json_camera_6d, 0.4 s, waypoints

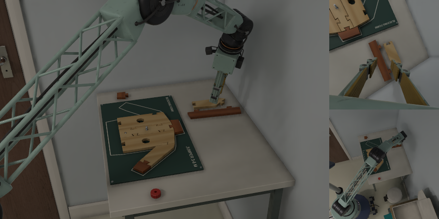R 214 -67 1603, -11 67 73, 37 -65 66, 55. Base. Camera 903, -3 -85 -53
{"arm": {"position": [0.214, -0.067, 1.603], "rotation": [-0.922, -0.343, 0.178, 0.371, -0.655, 0.659], "gripper": 0.055}, "base": [0.000, 0.000, 0.000]}

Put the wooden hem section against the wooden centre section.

{"arm": {"position": [0.212, -0.056, 1.612], "rotation": [-0.999, 0.015, -0.030, -0.033, -0.580, 0.814], "gripper": 0.055}, "base": [0.000, 0.000, 0.000]}
